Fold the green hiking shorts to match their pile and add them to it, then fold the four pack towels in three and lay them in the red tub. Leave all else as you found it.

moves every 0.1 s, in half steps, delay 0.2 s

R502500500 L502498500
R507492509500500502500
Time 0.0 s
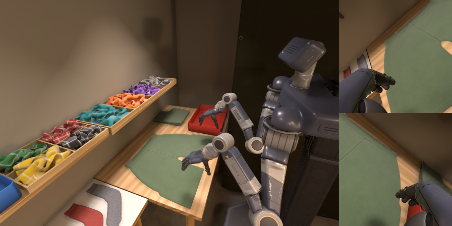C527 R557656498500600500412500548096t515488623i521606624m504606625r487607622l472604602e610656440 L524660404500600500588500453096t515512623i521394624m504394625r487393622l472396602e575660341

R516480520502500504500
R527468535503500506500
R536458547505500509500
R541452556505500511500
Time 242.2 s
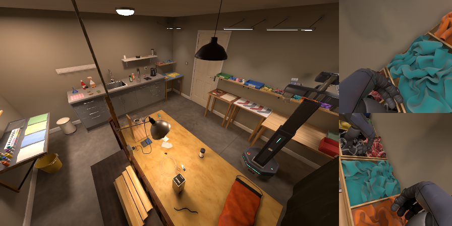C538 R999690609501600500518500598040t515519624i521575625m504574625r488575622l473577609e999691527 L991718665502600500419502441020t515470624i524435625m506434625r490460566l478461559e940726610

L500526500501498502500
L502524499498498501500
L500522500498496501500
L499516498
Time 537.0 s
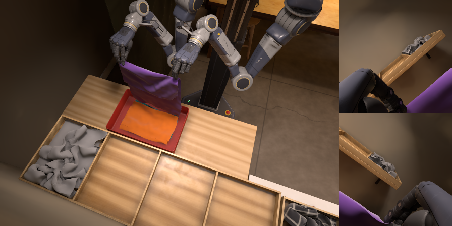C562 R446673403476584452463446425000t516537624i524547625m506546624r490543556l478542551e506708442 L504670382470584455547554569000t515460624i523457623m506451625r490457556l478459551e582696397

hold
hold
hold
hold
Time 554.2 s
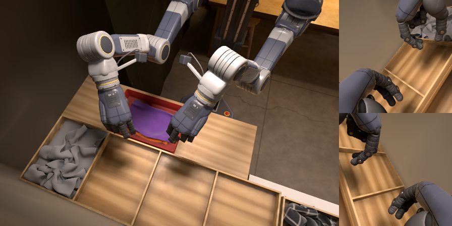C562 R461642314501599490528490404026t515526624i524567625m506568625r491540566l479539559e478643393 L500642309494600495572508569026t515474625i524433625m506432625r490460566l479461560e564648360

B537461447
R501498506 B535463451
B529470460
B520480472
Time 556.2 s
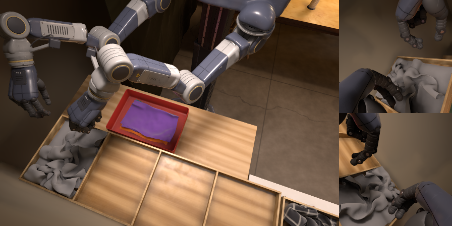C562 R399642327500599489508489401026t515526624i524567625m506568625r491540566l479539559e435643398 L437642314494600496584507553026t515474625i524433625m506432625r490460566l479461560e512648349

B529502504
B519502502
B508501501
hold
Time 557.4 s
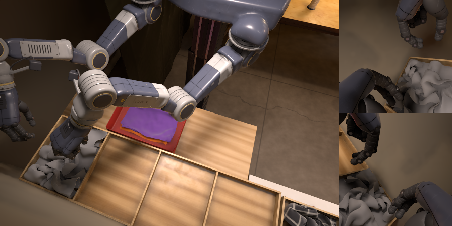C562 R393643312501599490509490401026t515526624i524567625m506568625r491540566l479539559e429643386 L431643299494600496584507554026t515474625i524433625m506432625r490460566l479461560e507648337

R502502500500502498500t500497500i500502500m500502500 L504502503502496502500t500498500i499501500
R499508494501502496500 L501506504503490505500t500493498i499503499m500503499r500500499l500500499
R499512492501504494500i500502500 L501508506503484507500t500498500i500502500m500502500r500500499l501500500
R499514494501506492500 L502510510505482507500t500494498i500503499m500502499l500500499
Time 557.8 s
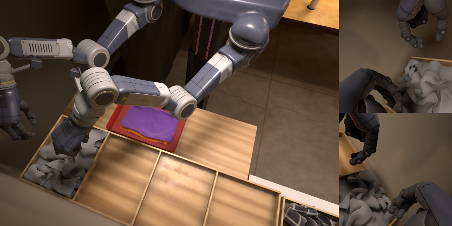C562 R393644312502599490508490401029t515524624i524569625m506569625r491540566l479539559e429643386 L431644300493600497581508558023t515472624i523434625m506433625r490460566l479461560e507649338

R499518494501506492500 L504514513507480507500t501490498i500504499m500504499r500500497l500500498
R499520494501506492500 L504518513505476509500t500502500i500499500m500500501r500500501l500500501
R501522492501506492500 L502522510505476509500m500499501l500500501
R502524490501506492500 L501522506507476509500r500500502
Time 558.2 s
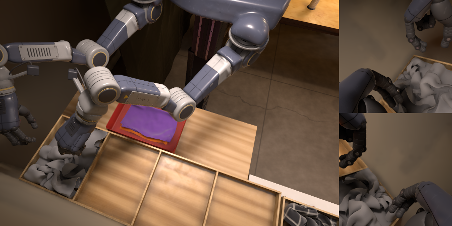C562 R393648310508599491503491400031t515524624i524570625m506570625r491540566l479539559e429643386 L431647302487599499570510570012t516464623i524437624m506437624r490460564l479461558e507655340

R502526490501506492500 L501524504507476509500t500503501
R502526490501506492500 L501526506505476509500
R503528492503506494500 L501528506501476508500
R505528493503506496500 L503530507499476508500
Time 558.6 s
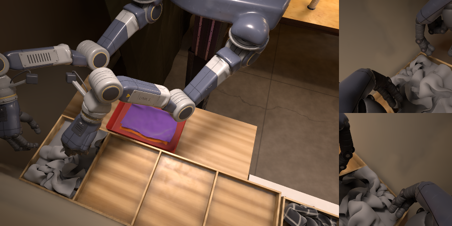C562 R392654307514599492497492400031t515524624i524570625m506570625r491540566l479539559e429644386 L430653304480598501555511583022t515472624i524435625m506435625r490460566l478461560e507662343

R507528493502504498500 L503532505497478506500
R507526493502502498500 L501530504497480506500
R507520495502502498500 L501524504499484506500
R505514497 L502520502499488504500
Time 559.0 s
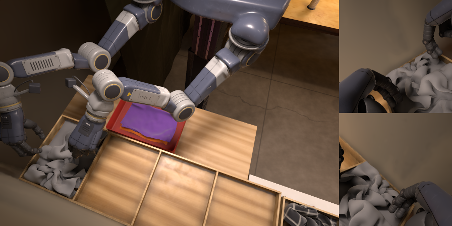C562 R393661305516598493494494400031t515524624i524570625m506570625r491540566l479539559e430646386 L430660304475597495540515591022t515472624i524435625m506435625r490460566l478461560e508668346

R504506501500502500500
R506500503 L504502501500498500500
hold
hold
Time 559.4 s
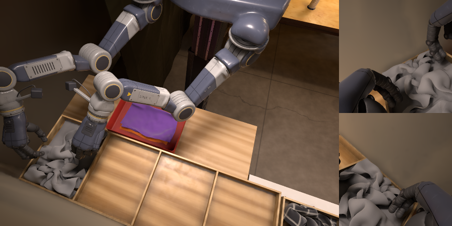C562 R393663305517598494493495400031t515524624i524570625m506570625r491540566l479539559e430648386 L430662304474596494534516593022t515472624i524435625m506435625r490460566l478461560e509670347

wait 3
R504500503
hold
R504498503
hold
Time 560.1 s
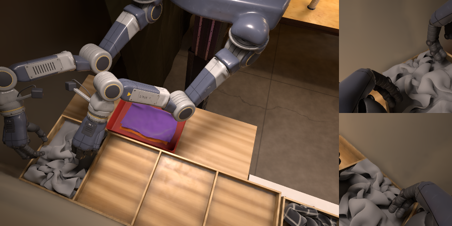C562 R393663305517598494493495400031t515524624i524570625m506570625r491540566l479539559e430648386 L430662304474596494534515593022t515472624i524435625m506435625r490460566l478461560e509670347

hold
R500504498 L502506498
R497512495 L501512494
R496520497 L501520494
R500524500 L502526498
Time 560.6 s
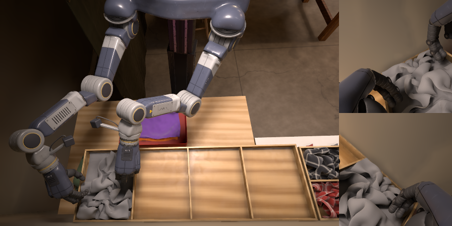C566 R417674258518598500530495405031t515524624i524570625m506570625r491540566l479539559e422657347 L452673271478596484498515599022t515472624i524435625m506435625r490460566l478461560e510680341

R503530502 L503528502
R503528502 L502528504
R502522504 L502522504
R504518505 L503516502
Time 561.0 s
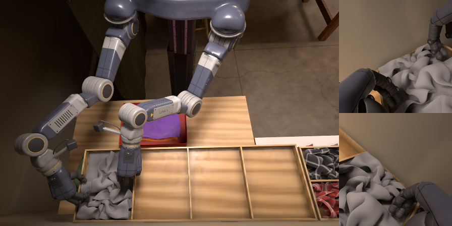C566 R417680257518598500530495405031t515524624i524570625m506570625r491540566l479539559e422660348 L452680271478596485498515599022t515472624i524435625m506435625r490460566l478461560e512684342

R504510505 L502508501
hold
hold
hold
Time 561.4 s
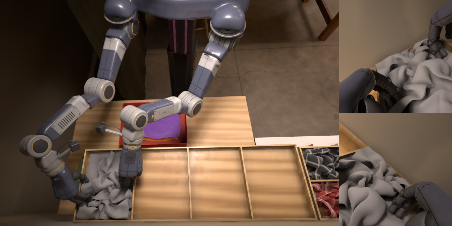C566 R417683257518598500530495405031t515524624i524570625m506570625r491540566l479539559e423662348 L452682271478596484498515599022t515472624i524435625m506435625r490460566l478461560e512686343

hold
Rt500505500i500496500m500495500 Lt500495500i500503500m500505500
hold
Ri500496500m500495500 Lt500495500i500504500m500505500
Rt500504500i500496500m500495500 Lt500495500i500504500m500505500
Ri500496500m500495500 Lt500496500i500504500m500505500
Rt500503500i500495500m500495500 Lt500495500i500504500m500505500
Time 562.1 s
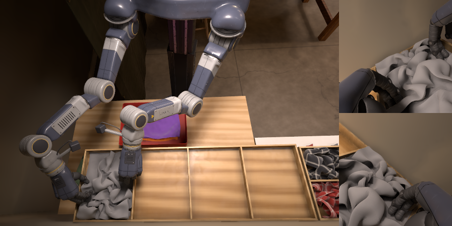C566 R417683257518598500530495405022t515528624i524565625m506564625r491540566l479539559e423662348 L452682271478596484498515599012t515466624i524438625m506440625r490460566l478461560e512686343

Rt500503500i500495500m500495500 Lt500495500i500504500m500505500
Rt500504500i500495500m500495500 Lt500495500i500504500m500505500
Rt500504500i500495500m500495500 Lt500495500i500505500m500506500
Rt500504500i500495500m500494500 Lt500493499i500506500m500507499
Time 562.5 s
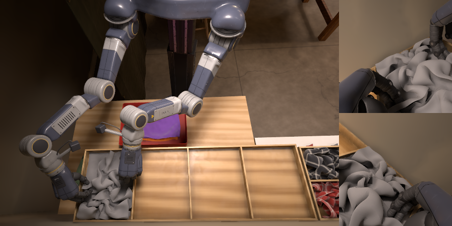C566 R417683257518598500530495405012t515532624i524560625m506558626r491540566l479539559e423662348 L452682271478596484498515599003t515462625i524442625m506445626r490460566l478461560e512686343

Rt500505500i500494500m500494500 Lt499497499i499507499m500508498
Rt500506499i499493499m500494499 Li499508499m500505498
Rt500503499i499492499m500493499 Li499509498
Ri499491498 Lt500486496i498506498m498508496
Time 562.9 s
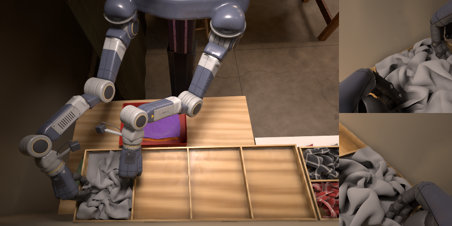C566 R417683257518598500530495405007t514532625i525556627m507553627r491540566l479539559e423662348 L452682271478596484498515599001t516463626i524445626m507448628r490460566l478461560e512686343

Rt502512497i498493497m499494497 Lt502469487i496513494m497516491r500500497l501500498
Rt504529489i496487494m498488492r500500497l500501498 Lt505455476i494519490m496523485
Rt507543479i494483491m497482487l500500497 Lt506451471i494521488m496525483r500500497l501500497
Rt508545475i494480490m497479485 Lr500500497
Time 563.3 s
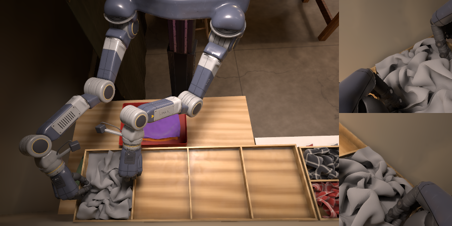C566 R417683257518598500530495405001t514533625i524549625m507549626r491540566l479539559e423662348 L452682271478596484498515599000t515464626i524450625m507449627r490460565l479461559e512686343

Ri493481490r500500497l501500498 Lr500500497l501500497
Rt507544474i494480489m497477485l501501498 Lt506453472r500500497
Ri494479489r499500497l501501498 Lr500500497l500500498
Rt507545474r499500497l500500498 Lr500499497l500500498
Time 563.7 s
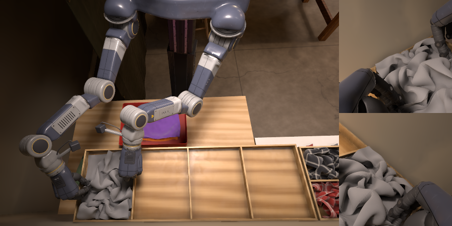C566 R417683257518598500530495405000t514536624i523549625m507550626r491540562l479539556e423662348 L452682271478596484498515599000t515462625i523448626m507449627r490460561l479461555e512686343

Rl500500498 Ll500499498
Rr500501497l500500498 Lr500499498l500499498
Rl500501498 Lr500499498
Rr500501498 Ll500499499
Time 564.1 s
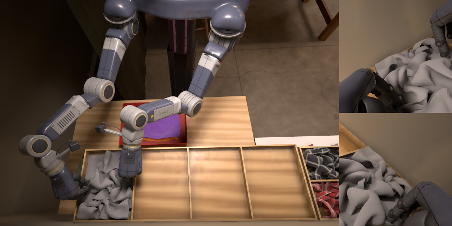C566 R417682257518598500530495405000t514536624i523548625m506550626r490540559l479540553e422662348 L452682271478596484498515599000t515462625i523447626m507449627r490460558l479460553e512686343

Rr500501498l500501499 Lr499499499
R503500502r500501499l500501499 Lr499498499l500499499
R504490505497502501500r500501499 L505490503498502499500
R503476506493502500500r500502499 L508476502495504497500
R503460511488504500500 L511460502493508496500
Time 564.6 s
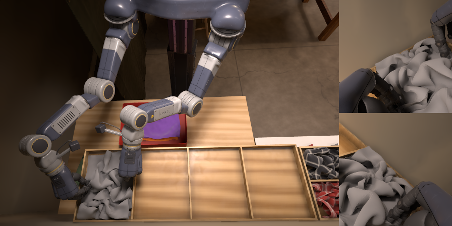C566 R417682257518598500530495405000t514536624i523548625m506550626r490542556l478542551e423663348 L452682271478596484498515599000t515462625i523447626m507449627r490458556l478459551e512685343

R503444515486506501500 L512446503491512495500
R505436519483506502500 L514436504490514494500
R504430521480506502500 L516434505489516491500
R504428521480508502500 L519432504488516493500
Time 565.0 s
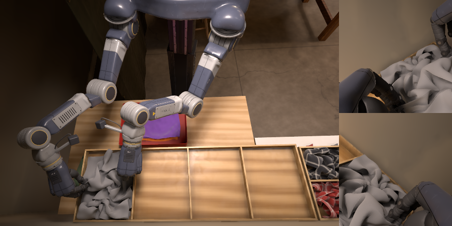C566 R417673259517598490527486405000t514536624i523548625m506550626r490543556l478542551e424667349 L454673270480596480506521598000t516462625i523447626m507449627r490457556l478458551e512682340

R506426522481508501500 L520432505487514495500
R505432526481510501500 L522432506484512495500
R503432530482510503500 L522432506483512497500
R501432531482510503500 L525436505482510499500
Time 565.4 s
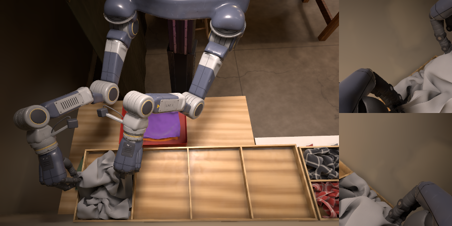C566 R417657263515595474521471407000t513536624i523547625m506550626r490543556l478542551e425670350 L457658271483595473518530594000t516461625i523447626m507449627r490457556l478459551e513676337

R501432533482512503500 L527436505481508501500
R503436534482512503500 L528436507482508499500
R503436534482510503500 L528436507482510499500e517480482
R500436535482510503500 L526436506482510499500e519480483
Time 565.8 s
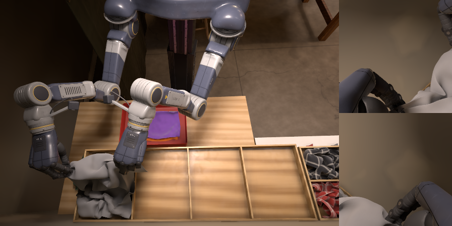C566 R417642269510591459513458410000t513536624i523547625m506550626r490543556l478542551e426670350 L463643271482590461525542587000t516461625i523447626m507449627r490457556l478458551e516673334

R500434535480512502500 L524434507481508501500
R502434536481510501500 L522434510482508503500
R502436536484506500500 L519434511484508504500
R500436535484504500500 L518434513483508506500
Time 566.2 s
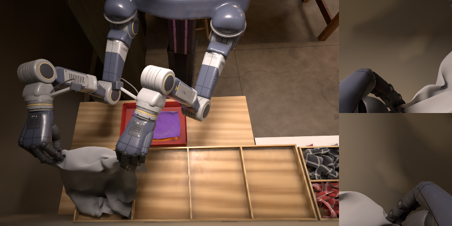C566 R416628276504584446507445416000t513536624i523547625m506550626r490543556l478542551e426669349 L468629272479584450531554578000t516461625i523447626m507449627r490457556l478458551e519668331

R500436535482504499500 L518434513483506509500
R502436536482506499500 L519434516483506509500
R502438536482506499500 L517434519483506509500
R503440534484504500500 L515438518483506509500
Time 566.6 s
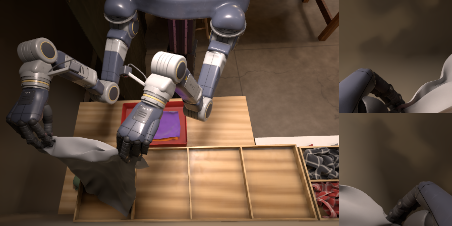C566 R416613283502576435503435424000t513536624i523547625m506550626r490543556l478542551e426665348 L471614274472576441532565569000t516461625i523447626m507449627r490457556l478458551e520664329

R502444532484504500500 L512442519484506507500
R503452527486504501500 L511454516488504505500
R501464522490504501500 L509464512491504504500
R501478514 L505478508494502503500
